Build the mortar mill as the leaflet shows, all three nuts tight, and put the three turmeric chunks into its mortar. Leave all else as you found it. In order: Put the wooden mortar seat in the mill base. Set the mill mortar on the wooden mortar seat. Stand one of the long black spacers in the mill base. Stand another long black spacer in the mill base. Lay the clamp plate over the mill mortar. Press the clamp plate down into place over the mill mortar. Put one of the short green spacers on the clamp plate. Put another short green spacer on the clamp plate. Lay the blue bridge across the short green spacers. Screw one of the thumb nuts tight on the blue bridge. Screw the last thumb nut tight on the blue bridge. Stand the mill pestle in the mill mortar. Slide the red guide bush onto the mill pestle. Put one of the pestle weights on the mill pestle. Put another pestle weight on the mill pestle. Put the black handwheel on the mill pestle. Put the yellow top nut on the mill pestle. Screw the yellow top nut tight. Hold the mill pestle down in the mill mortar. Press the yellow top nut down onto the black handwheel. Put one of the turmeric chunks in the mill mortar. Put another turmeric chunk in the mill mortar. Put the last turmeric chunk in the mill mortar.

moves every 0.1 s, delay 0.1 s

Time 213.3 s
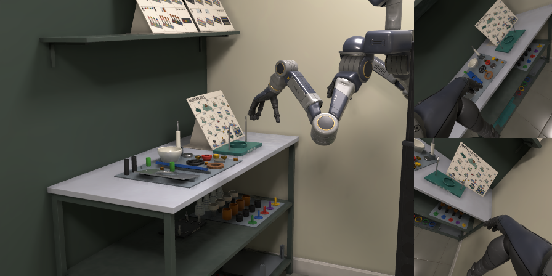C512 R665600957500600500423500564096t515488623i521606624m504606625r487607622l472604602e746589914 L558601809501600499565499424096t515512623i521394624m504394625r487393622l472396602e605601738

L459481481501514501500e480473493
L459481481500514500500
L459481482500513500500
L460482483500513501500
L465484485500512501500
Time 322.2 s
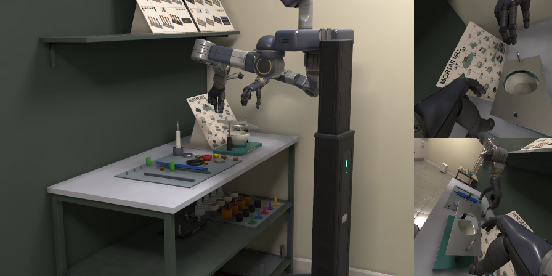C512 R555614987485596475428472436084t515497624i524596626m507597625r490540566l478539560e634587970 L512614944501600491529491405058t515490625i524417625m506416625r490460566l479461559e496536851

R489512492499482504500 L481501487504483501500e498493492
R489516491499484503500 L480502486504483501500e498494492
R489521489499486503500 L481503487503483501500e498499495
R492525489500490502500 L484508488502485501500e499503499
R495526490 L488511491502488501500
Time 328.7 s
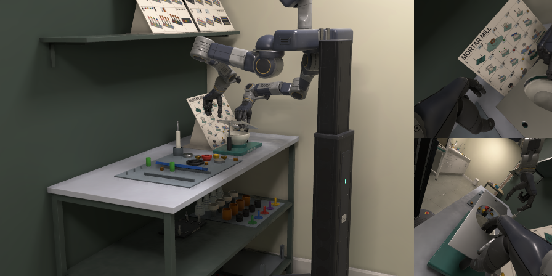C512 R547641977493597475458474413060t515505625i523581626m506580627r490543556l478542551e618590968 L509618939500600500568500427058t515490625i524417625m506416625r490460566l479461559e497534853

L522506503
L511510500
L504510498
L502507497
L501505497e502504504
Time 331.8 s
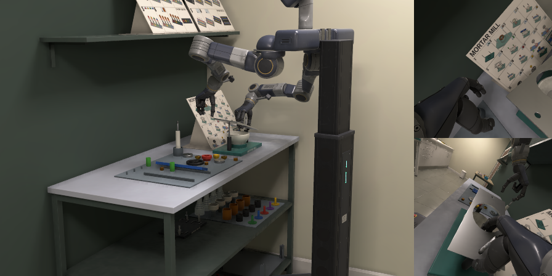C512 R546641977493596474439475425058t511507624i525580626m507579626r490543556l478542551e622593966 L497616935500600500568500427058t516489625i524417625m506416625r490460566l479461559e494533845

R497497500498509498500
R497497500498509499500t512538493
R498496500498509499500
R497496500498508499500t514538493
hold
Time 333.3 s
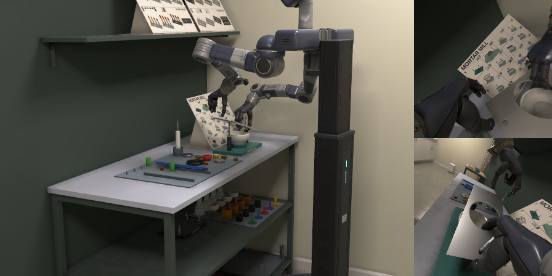C512 R546642978494596474429478434057t513506624i524579625m508578625r490543556l478542551e625595965 L513617945489599513563517424058t516489625i524417625m506416625r490460566l479461559e498537856

L504512501501501501500
L500509499
L500506498
L499504498
L498504499t500501500
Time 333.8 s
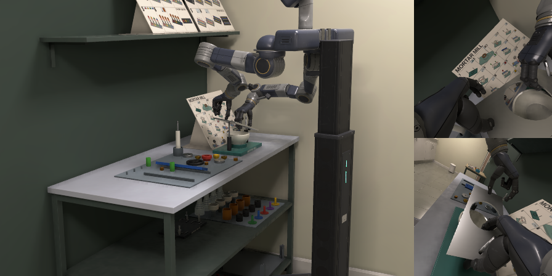C512 R546642978494596474429478433057t514506624i524579625m507578625r490543556l478542551e625595965 L516621947487598516561521423058t515489624i524417625m506416625r490460566l479461559e500541860

L495504500
L493504501
Rt518539492 L491504503
L490505503t500497500
L489505503t500495500e501502502
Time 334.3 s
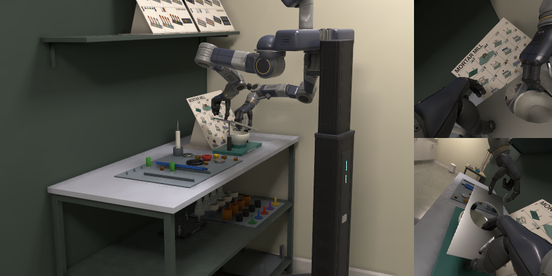C512 R546642978494596474429478433058t515506624i524579625m507578625r490543556l478542551e625595965 L514621949488598516561520423063t515494624i524417625m506416625r490460566l479461559e500541859

L489505504t500494500
R500495499498504501500t511539492i498485498m499487497 L492504504
Rt507539492m499489497 L493503503
Rt504538492 L494502503
L494502503t501503501
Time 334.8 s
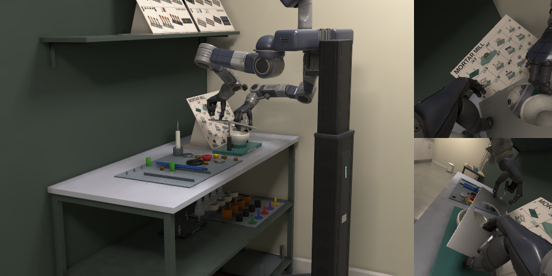C512 R545642978495596474427478435057t524506624i522579625m505576626r490543556l478542551e625595965 L509622952487598515561520423054t514486624i524417625m506416625r490460566l479461559e500542860

Rt501537493i500484498 L494502503
Rt498531494i500484497 L496501504t503503501
Rt495523495i500475495m501488498 L495500504t500501500
Rt494515496i500477495m501488498 L496500504
Ri500477495 L497500503
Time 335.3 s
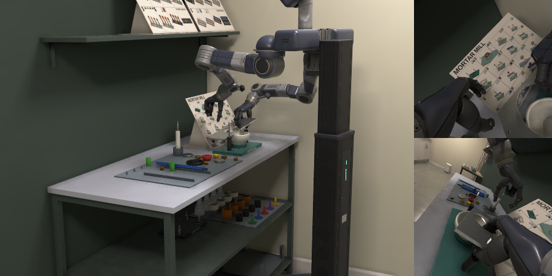C512 R545641978493596473426476437021t526534620i522574624m505567623r490543555l478542550e626595965 L506624955487598516561521423058t515489625i524417625m506416625r490460566l479461559e500544861

Rt493515496 Le502499503
Rt492515495
Rt491516495i499479495
Rt490516495
hold
Rt492512497i499484497m500494498
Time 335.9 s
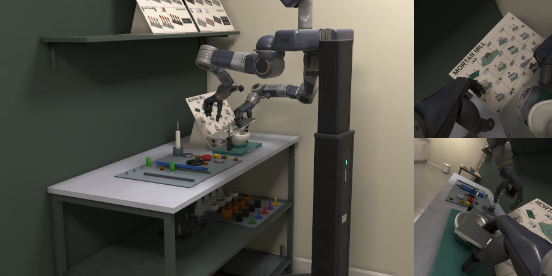C512 R545640977492596472425476438021t525533621i524572624m505565624r490543555l478542550e626596964 L505624956487598516561521423058t515489625i524417625m506416625r490460566l479461559e501544862

Rt497504499i500494499m500498499
R502502500t500499500i500501500m500501500
Rt500498500i500501500m500502500
Rt499497500i500502500m500502500
Rt499496501i500502500m500503500 L500499499
Rt493484503i500509501m500515501r500498505l500498504
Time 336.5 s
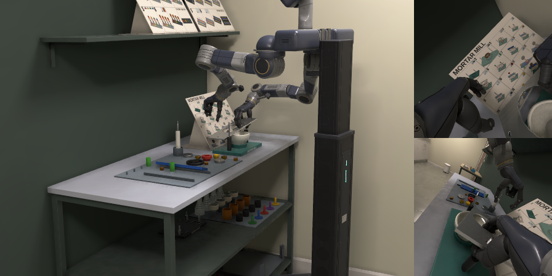C512 R545641978492596472425476438027t527531621i524577625m505568624r490543555l478542550e626595965 L505624956487598516561521423058t515489625i524417625m506416625r490460566l479461559e501544862

R502501499t489480504i500511501m501517501l500499503
R502501499t487479502i500510500m501511501r500498510l501498506
Rt488484500i500501500m501503500l501499502
R501502498t497498500i500495500m500499500r500499507l501498503
Rt501504500r499500508l501499503
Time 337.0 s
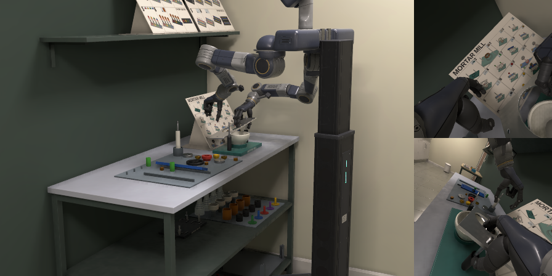C512 R545640978492596473426476437064t514507624i524588625m506583625r490541563l479539556e626595965 L505624956487598516560521423058t515489625i524417625m506416625r490460566l479461559e501543862

Rr499500508
Rt502504500r500500507
Rr500500505l500501501 Le496516496
Le493532490
L500500498e493538487
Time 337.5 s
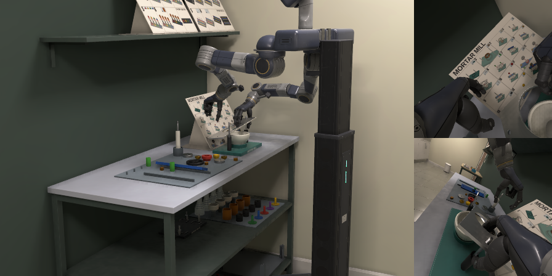C512 R545640978492596473426476437057t515511624i524583626m506583625r490540569l479539559e626595965 L505623956487598516560521423058t515489625i524417625m506416625r490460566l479461559e500546861

Rr500500503 Le494549485
Le499545487
Rr500500502 L500499499e503539490
Rr500501500 Le506538491
Le509537493
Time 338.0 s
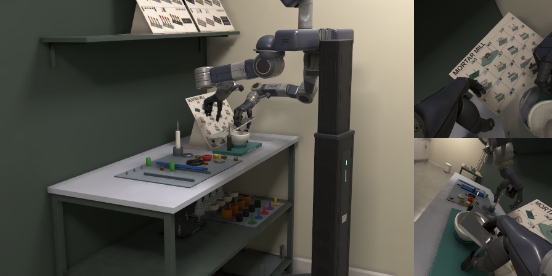C512 R545640978492596473426476437056t515511624i524583626m506583625r490540570l479539559e626595965 L505624956487598516560521423058t515489625i524417625m506416625r490460566l479461559e499567854

Rr501500500 Le512536494
Rr500499500 Le515535496
Rr500499499 Le512524498
Rr500499499
Rr500499498
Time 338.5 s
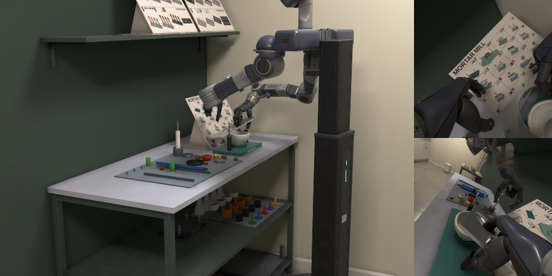C512 R545640978492596473426476437056t515511624i524583626m506583625r490541569l479539559e626595965 L505624956487598516561521423058t515489625i524417625m506416625r490460566l479461559e505585851

L500499499
Rr500499498
Rr500499498
Lt500502500i499497501m500504499
Lt500509500i497490501m499518491
Lt500516500i494483500m499536470
Lt500519498i494483498m500534461
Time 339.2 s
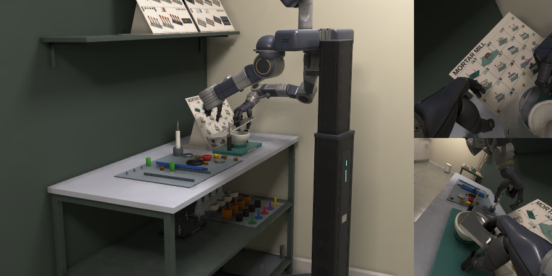C512 R545640978493596473426476437056t515511624i524583626m506583625r490540565l479539559e626595965 L505624956487598516561521423059t515492625i523413626m506423623r490460566l479461559e505585851

Lt500515498i494488497m501520462
Rr501500500 Li497494498m501506481
Lm500502492
Lm500500495
hold
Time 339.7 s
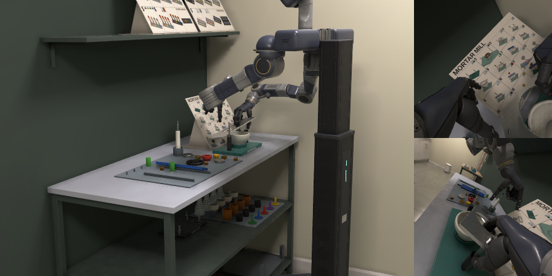C512 R545640978493596473426476437056t515511624i524583626m506583625r491540565l479539559e626595965 L505624956487598516561521423072t515513623i515394623m506457579r490460566l479461559e505585851

Rr500500501
Rr499500501
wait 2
R501501498t500498500i500501500m500502500 L501500498501504501500t500498501i499504502
Rt500490500i500510500m500510500r500500501 L501500498502509501500t500490502i499511502
R500500498t500486500i500514500m500514500 L501500498502511501500t501496502i500510503
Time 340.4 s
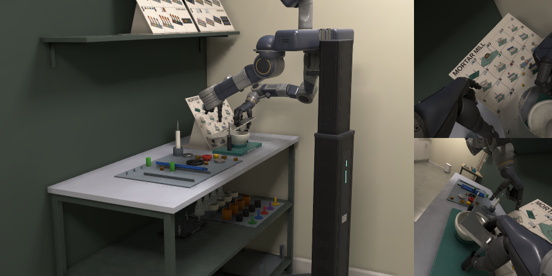C512 R545640978493596473426476437057t515511624i524583626m506583625r490540566l479539559e626595965 L505624956487598517558522422072t515512623i515395624m506456574r490460566l479461559e505585851

R500499499i500511500m500511500 L502500498501511501500t501487503i501517502m500500498r500500498l500500499
R501496499501500499500 L502500498502513502500t500497500i500497498m501500500r499500500l500500501
R502493500503500497500 L502499498502516502500i500494498m500500501l500500501
R502492499506500495500 L502500497502517502500i500489497m500500501r500500501
R501493497509500493500 L502500497502517502500t500500499i500493498e491490488
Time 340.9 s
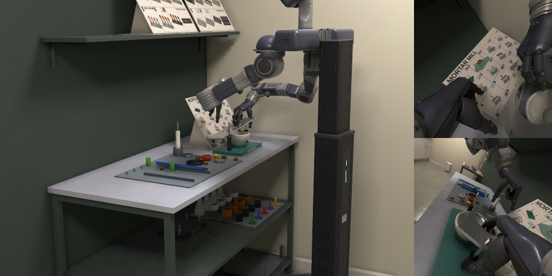C512 R545639979495597475425479437084t515497624i524596626m506596625r490540566l479539559e626594965 L506624956489597523537526411054t515502626i515410628m507457574r490460566l478461560e502585844

R500495496509500492500 L502500497503518502500i500495498
R500495496509500493500 L501501497503518502500t500498500i500494498
R500495496509500493500e500491507 L501502497502518502500t500488501i500504500m500500499r500500499l501500499
R500495497509501492500e498489508 L502501498502518502500t500499500i500494498m500500501r500501500l501500500
R500496497509501492500 L502501498502517502500t500502500i500495498m500500501r500501500
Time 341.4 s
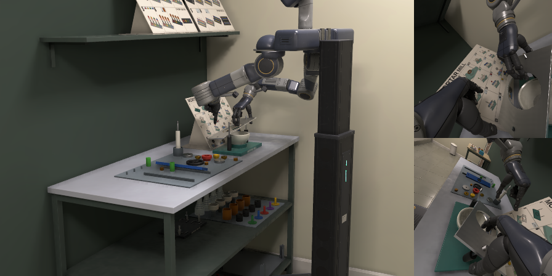C512 R546636978508599492424501435084t515497624i524596626m506596625r490540566l479539559e627590968 L507625956493595530503530405052t515499625i515408627m506456574r490460566l479461560e497579838

R500496496509500493500 L501501498502517502500i500491497r500500501
R500496496509500493500 L501501498503518502500i500495498e502504500
R500496497508500494500 L502501498503518502500i500495498m500500499
R500497498506500495500 L503502498502518502500
R501498498503500497500 L504502498502518502500t500495500i500497499r500500499l500500499
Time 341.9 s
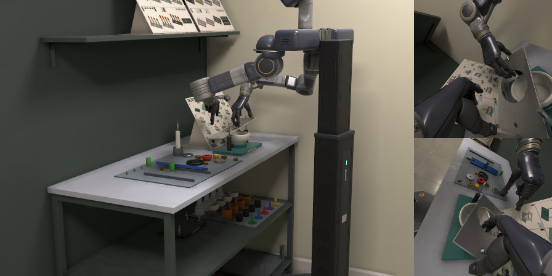C512 R546634978522597508425522438084t515497624i524596626m506596625r490540566l479539559e625586971 L507626956500594535471534410055t515501625i515407627m506456575r490460567l479461560e496577838

R501499498502500499500 L503503498503518503500t500482501i500511501m500500497r500500497l500500498
L502504498503518503500t501469499i501525501l500500497
L502505498502518502500t500506499i500490497m500500501r500500501l500500501
L502506498502518502500i499482497
L502510499502516503500t499499500i498497498l500500502
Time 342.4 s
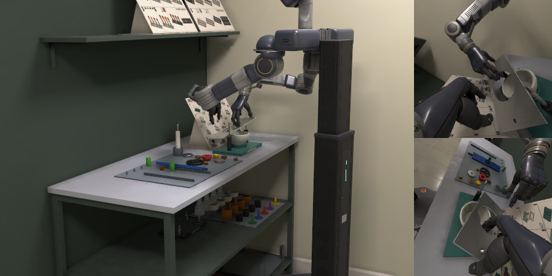C512 R546634978525596512426527439084t515497624i524596626m506596625r490540566l479539559e625585971 L508628956509592538441535427024t516480625i516426629m506456572r490460564l479461558e501584844

L501515499502512502500t499488499i499512497e508498520
L501522498501507501500t500494499i500506497e508501515
L501526498t500512499i500487498
R500498499500500499500 L501521498t500518500i500482500
R500498499 L500513498t500513500
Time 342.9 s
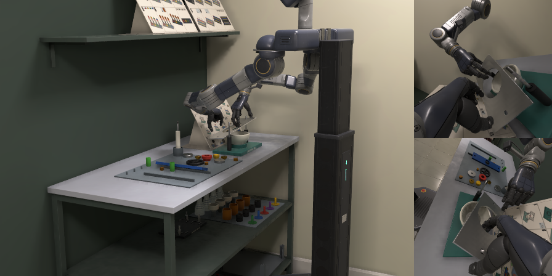C512 R546634978525596512426527439084t515497624i524596626m506596625r490540566l479539559e625585971 L509638956514592538428535441037t515488624i515417626m506456574r490460566l479461560e506586852

L500507498
R501500498
hold
L501499499
hold
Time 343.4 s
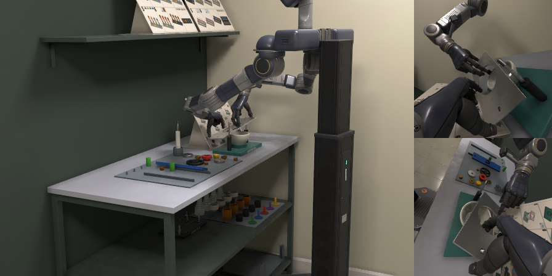C512 R546634978526596511426527439084t515497624i524596626m506596625r490540566l479539559e624585971 L509642956513592538428535440056t515501624i515405626m506456574r490460566l479461560e507587853

hold
R500500498499500500500 L503505499
R500501497498500499500 L505511499501500499500
L506512499
L505510499500500499500
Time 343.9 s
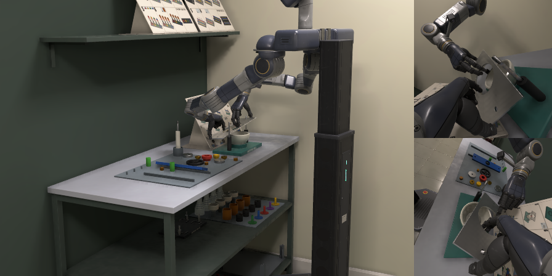C512 R546634977527596510426527438084t515497624i524596626m506596625r490540566l479539559e624585971 L510646956514591538428536441056t515501624i515405626m506456574r490460566l479461560e508588854

L505508499
L504506499
hold
L501500498
hold
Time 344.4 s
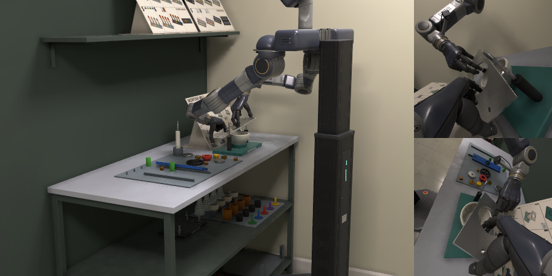C512 R546634977527596510426527438084t515497624i524596626m506596625r490540566l479539559e624585971 L512649956515591538428536441056t515501624i515405626m506456574r490460566l479461560e511590856

R500499498
Rt500505500i500497500m500496500 Lt500496500i500502500
R500500499t500506500i500496500m500495500 L500499499t500495500i500503500
Rt500506500m500495500
Rt500505500i500496500m500495500 L501499499t500496500i500503500
Rt500506500i500496500m500495500 Lt500496500
Rm500495500 Lt500496500i500503500
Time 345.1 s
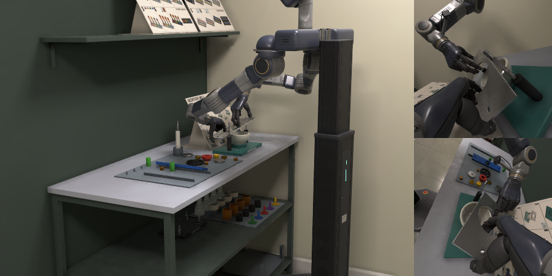C512 R546635977527596510426527438072t515504624i524592626m506591625r490540566l479539559e623585971 L512650956515591538428536441049t515496624i515409626m506456574r490460566l479461560e511590856

R501499498t500501500i500496500m500495500 L501499498t500501500
Ri500496500m500495500 Li500502500
Rt500499500i500496500m500495500 Li500503500
Ri500496500m501500500
Ri500496500m500501500 Li500503500
Ri500496500 Li500503500
Rt500507501i500499500m500497500 L501498498
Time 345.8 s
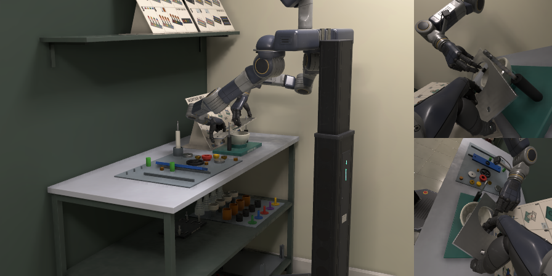C512 R546635977527596510426527438065t515504624i524583626m506585625r490540566l479539559e623585971 L512650956515591538428536441047t515497624i515414626m506456574r490460566l479461560e511590856

R500498499t501520499i499493499m500491498r500500497l500500498 Li500498500
Rt502532496i499486498m500485497 Lt501487500i501510499m500500499r500500498l500500499
Rt502534494i499483498m499484496r500500497l501500497 Lt501474498i502523497m500500497r500500497l500500497
Rt502534494i499482498m499482496r500500497 Lt502465496i503532494l501500497
Ri499481497r500500497l501501498 Lt503467495i502528494m500500497r500500497
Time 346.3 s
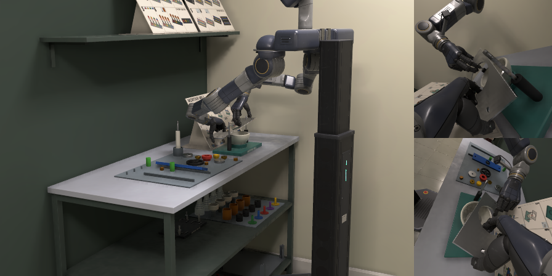C512 R546635978527596510426527438057t515510624i523582625m506581625r490540563l479539557e623585971 L512650956515591538428536441037t514491624i516422625m506456572r490460564l478461558e511590856

R499497496499499501500t502533493m500487497r500500497l500500498 L501496498t504464492i503529492m500500497r500500497l501499498
R499497495499499502500i499481497m500491498r500500497l500500498 L500496497499500501500m500500497l501500498
R499496496499499503500 L500494497498500502500t503467493m500500497r500500497l500500498
R499496496499499505500t501532494r500501497l500501498 L500492498498500503500m500500497r500500497l500500498
R499496496499499506500 L500490498497500504500
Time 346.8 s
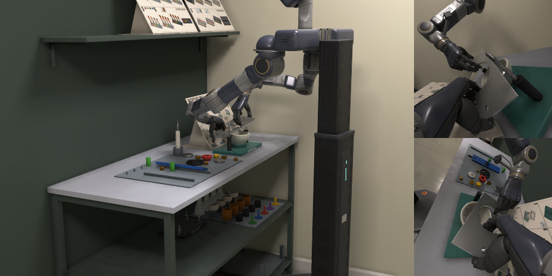C512 R547635978524597509426524438051t516512624i523581625m506575624r490540559l479540554e625585971 L511648956514592537428535440031t516486624i517425624m506456568r490460560l479460555e510590855

R499496496499498506500 L500489497496500505500m500500497r500499497l500499498
R499496496499498507500m500493498r500501499l500501498 L500488497496500506500e491487500
R499496496499499507500 L500488498496500506500
R500496496499498507500 L500488498496500505500m500499498r499499499l500499498
R500496496499498507500i499483498m500494499r499501499 L501489498496500505500
